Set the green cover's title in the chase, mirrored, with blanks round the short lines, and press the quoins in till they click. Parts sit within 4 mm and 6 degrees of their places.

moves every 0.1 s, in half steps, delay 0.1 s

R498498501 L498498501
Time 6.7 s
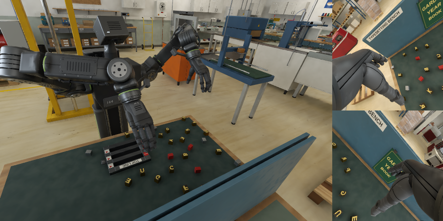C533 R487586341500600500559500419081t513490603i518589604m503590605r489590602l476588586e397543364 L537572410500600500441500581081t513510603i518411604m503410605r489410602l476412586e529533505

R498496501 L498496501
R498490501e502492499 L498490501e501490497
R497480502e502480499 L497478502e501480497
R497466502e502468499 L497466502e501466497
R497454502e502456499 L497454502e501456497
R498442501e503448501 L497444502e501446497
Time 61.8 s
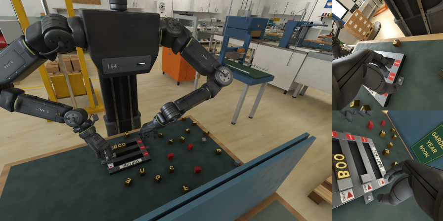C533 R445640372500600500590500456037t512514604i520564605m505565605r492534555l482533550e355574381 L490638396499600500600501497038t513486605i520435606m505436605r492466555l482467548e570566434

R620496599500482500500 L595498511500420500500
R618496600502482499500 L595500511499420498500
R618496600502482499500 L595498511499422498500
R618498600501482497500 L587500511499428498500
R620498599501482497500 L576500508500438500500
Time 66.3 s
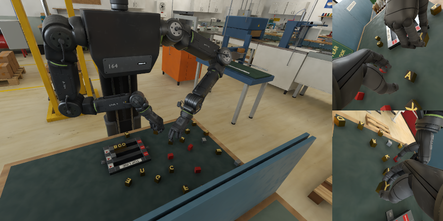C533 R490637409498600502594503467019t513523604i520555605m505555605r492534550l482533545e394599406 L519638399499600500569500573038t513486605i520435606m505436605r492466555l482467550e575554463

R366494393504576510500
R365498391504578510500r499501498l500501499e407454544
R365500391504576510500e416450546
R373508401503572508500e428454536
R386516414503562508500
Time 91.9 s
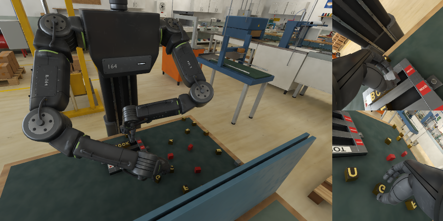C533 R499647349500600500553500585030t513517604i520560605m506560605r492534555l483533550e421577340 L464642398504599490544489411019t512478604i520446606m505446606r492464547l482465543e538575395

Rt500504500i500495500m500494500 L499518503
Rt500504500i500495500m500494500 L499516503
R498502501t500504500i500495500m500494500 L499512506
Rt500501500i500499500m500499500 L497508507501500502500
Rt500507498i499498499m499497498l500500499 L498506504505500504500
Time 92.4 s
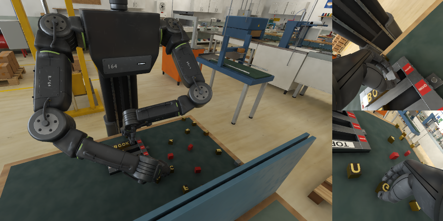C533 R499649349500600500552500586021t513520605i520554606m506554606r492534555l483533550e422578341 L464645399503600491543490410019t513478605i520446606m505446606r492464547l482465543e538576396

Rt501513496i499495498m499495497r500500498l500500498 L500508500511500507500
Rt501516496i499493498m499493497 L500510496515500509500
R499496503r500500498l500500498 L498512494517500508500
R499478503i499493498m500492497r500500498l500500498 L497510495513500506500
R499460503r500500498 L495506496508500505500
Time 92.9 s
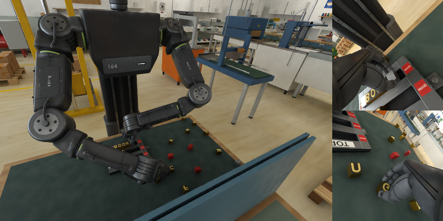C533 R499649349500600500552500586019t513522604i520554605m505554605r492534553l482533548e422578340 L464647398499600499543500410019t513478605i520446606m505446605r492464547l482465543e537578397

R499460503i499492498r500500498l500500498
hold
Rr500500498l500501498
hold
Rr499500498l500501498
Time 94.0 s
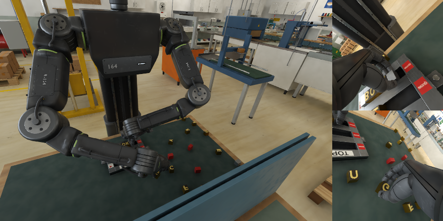C533 R496639350500600499547501588019t513522604i520554605m505554605r492535548l482535543e417574336 L463648398497600501543502410022t513480605i521445606m505445606r492464547l482465543e536578397

R420486531494452502500r500501499e464478480 L499476503t500502500i500498500m500498500
R403494538494440502500e462466474 L503454505500498500500t500505500i500493500m500494500r500501501l500501501
R390496544492430503500e465450463 L524450516500490500500t500507500i500491500m500492500r500500503l500500502
R382498546492426503500e468440461 L553460531500478500500t500504500r500501504l500501503
R378500547492426503500e469444465 L590476552499462498500i499497500r500503504l501502505
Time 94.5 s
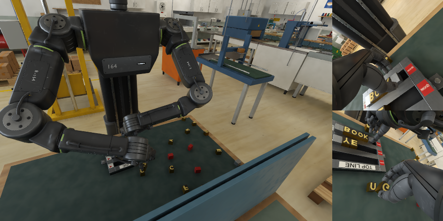C533 R480637356501600494512506599019t513522604i520554605m505554605r492536547l482535543e409567331 L465642399497600501546502411035t513485605i521437606m505438606r492464549l482465544e542575398

R379502548492426503500e474446469 L619486569501450497500r500502505
R389510545494432502500e475462480 L637494581501442497500r500500503l500500502
R401518539494440502500e480478491 L644496586502440499500r500499503l500500501
R422522530496452500500e485492498 L646498588500438500500r500500502l500500501
R441520523497464499500 L646498585501438497500l500501502
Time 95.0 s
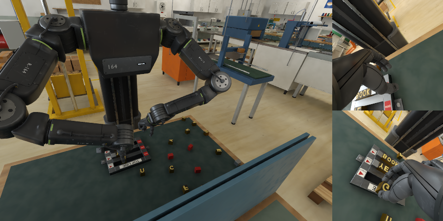C533 R458638365504599490467511594019t513522604i520554605m505554605r492536547l482535543e404560327 L489640412498600500573502432038t513486605i520436606m505436606r492465554l482467548e569566426

R464514514 L646500585501438497500l500500501
L646498585501438497500l500500501
R492502503500496500500 L649500586501438497500
L649498586501436497500
L649500586501436497500
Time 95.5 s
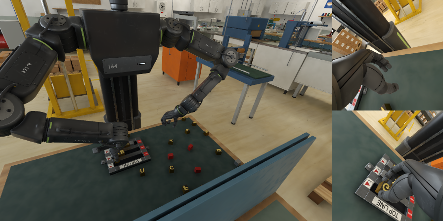C533 R453641367506599490456512589019t513522604i520554605m505554605r492536547l482535543e403560328 L518640428498600500595502469038t513486605i520436606m505436606r492466555l482467550e578545461

L647500582501438497500
L635510575500444496500
L618518567500450496500
L593524553501460497500
Rt500515496m500493498 L570526539501472497500
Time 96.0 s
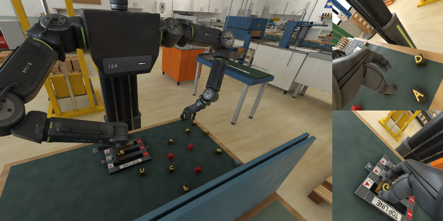C533 R453641367506599490455512589019t513522604i520554605m505554605r492536547l482535543e403560328 L545642443499600500600501508038t513486605i520436606m505436606r492466555l482467550e576532475

L541518524501482497500
hold
hold
hold
L498500501
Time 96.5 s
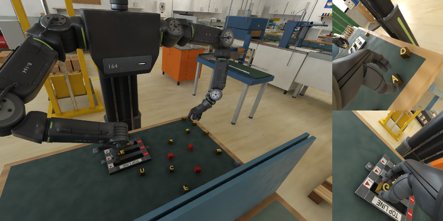C533 R453641367506599490455512589019t512522604i520554605m506554606r492536547l482535543e403560328 L553645447500600500598500518038t513486605i520436606m505436606r492466555l482467550e575532476

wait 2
Rt502515496m499492497
R496500500 L496498500
L494498499
R494500499
hold
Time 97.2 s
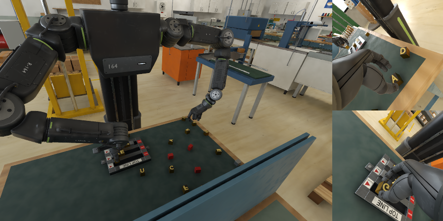C533 R452641367506599490455512589019t512522604i520554605m505554606r492536547l482535543e403560328 L552645447500600500598500518038t513486605i520436606m505436606r492466555l482467550e576533476

hold
hold
R496504500502496496500 L500512500500494500500t500497500i500504500m500503500
R494510502507494493500 L502524499500490500500t500494500i500506500m500506500
R492516503 L500528500500490500500i500506500
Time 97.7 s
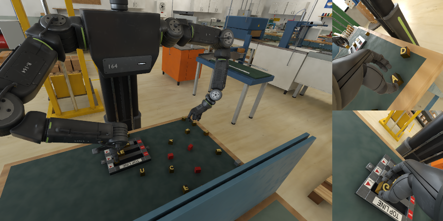C533 R452642366507599491454511588019t512522604i520554605m505554606r492536547l482535543e402560328 L553646447500600500598500520033t513484605i520439606m505438606r492466555l482467550e576534475

R494520502 L498526501t500495500i500506500m500506500
R496518500 Lt500495500i500506500m500506500
R497516502 Lt500495500i500506500m500506500
R497512502 L498502501t499497500i500507500m500503500
R496508505502500499500 Lt500494499i500503499m500502499
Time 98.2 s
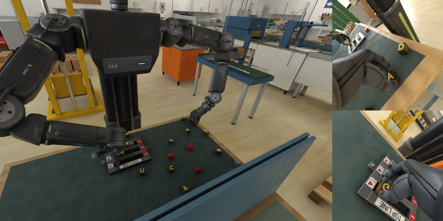C533 R452645367509599493453510588019t512522604i520554605m505554606r492536547l482535543e402562329 L553650447500600500597500523021t513479605i520446606m506445606r492466555l482467550e576536473

R497506502507500503500t503515496 Lt501488497i499505498m500504498r500500498l500500498
R499506498511500507500 Lt502483495i499507497m499507497l501500498
R500508496517500508500 Lr500500497
R498510494517500508500 L498496501t501483495i499509497m499509497l501500498
R494508494513500506500 L497478499r500500498
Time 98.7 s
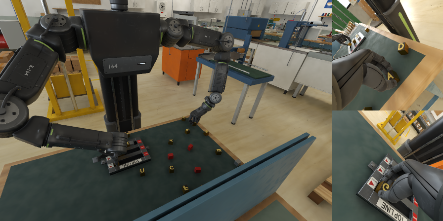C533 R452647366505600501453502588019t514522605i520554605m505553606r492536547l482535543e403563329 L553650447500600500597500523019t513477605i520446606m505446605r492466553l483467548e576536473

R492506495 L497460499r500500498l500500498
L497462502
L497474502m500508497r500500498l500500498
hold
Lr499500498l500499498
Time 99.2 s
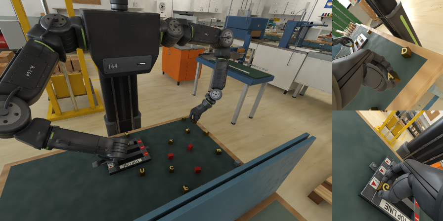C533 R451648366504600504453498588019t513522605i520554605m505553606r492536547l482535543e404564330 L553644447500600500597500523019t513478605i520446605m505446606r492466550l482467545e575532476

hold
hold
R497500499t501511497i499494498m500495498 L473468484500488500500r500499499l500499499
R497502499t500504499i500498499m500498499 L448446467501472497500
Rt500499500i500501500m500501500 L414446443502454496500
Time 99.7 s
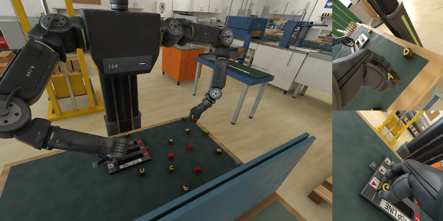C533 R451648366503600504453498588020t513521604i520554605m506554606r492536547l482535543e404564330 L550641445500600500596500528019t513478605i520446605m505446606r492466548l482465544e575530478

R496500500t500499500m500501500 L394466430502442496500
R496494500t500498500i500502500m500502500e504492495 L402482434501446497500r500499499
R498488501t501498500i500503500m500503500e506486491 L424490447499458498500
R498482501t501495500i500507500m500507500r500500501l500499501e507480489 L445494462497470499500
R499480503t500494500i500508500m500509500r500498503e504480488 L455496470498476501500
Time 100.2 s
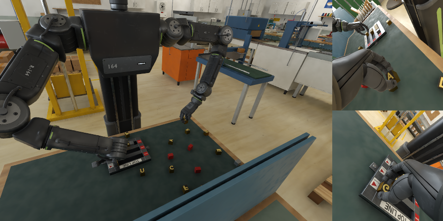C533 R451647366503600504453498588027t513518605i520558605m506558606r492536547l482535543e404562329 L534637434503600502583496556019t513478605i520446605m505446606r492465547l482465543e575530477

R498478501t499496500r500499505l500499503e504480488 L458496475500478500500
R498478501r500499503l501499505e501482490 L458496475500480500500
R497478502m500501499r500500502l501499504 L458498475500480500500
R493478500500504500500r500500502l500500502 L453498471500476500500
R484476494500512500500l500500501 L439498460499466498500
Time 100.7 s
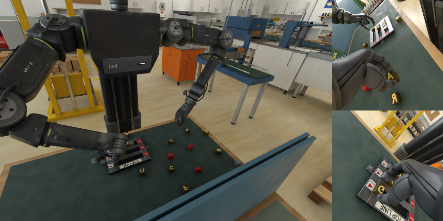C533 R451642366504600504453498588038t513514605i520564605m506565605r492534552l482534548e404559327 L526637429503600504574496567019t513478605i520446605m505446606r492465547l482465543e575535475

R476474489500518500500r500500502l500500501 L425498448501458497500
R462474481500528500500r500500502 L409496432498446497500
R444482472499544503500 L392496419499436498500
R426490462499558503500r500500502 L378494409501428497500
R416496456499568503500l500499501 L369494405502424499500
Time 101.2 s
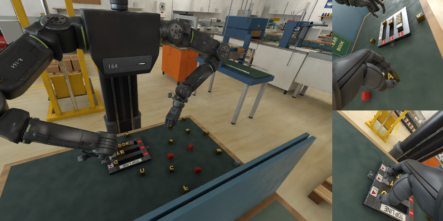C533 R443638362503600503474498597038t513514605i520564605m506565605r492534555l482534549e390554328 L509637416503600506547494588019t513478605i520446605m505446606r492465547l482465543e572554470

R411500452499572503500 L363494404503422498500
R409500454498574504500 L363494407503422498500e359688435
R412500454498572504500 L365494410504424500500e321674450
R418498457498566504500 L373494415503430501500e267646506
R426500462499560503500 L382496423504436500500e219608550
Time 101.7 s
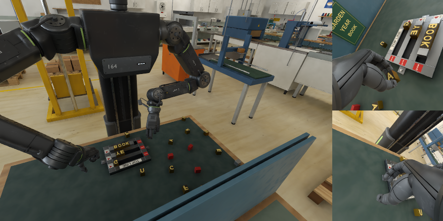C533 R426638352502600501523499597038t513514605i520564605m506565605r492534556l482533550e367547337 L482637397499600508497492600019t513478605i520446605m505446606r492465547l482465543e544590462

R431500466499556503500 L397504435507440500500e211564555
R435500468499554503500 L406516441507442500500e234528529
R444500472499546503500 L418524450507450500500t503483495r500499499e282502503
R458498475499538503500 L434526456503462501500e331488491
R473498484499526503500 L456520471502476499500e386486492
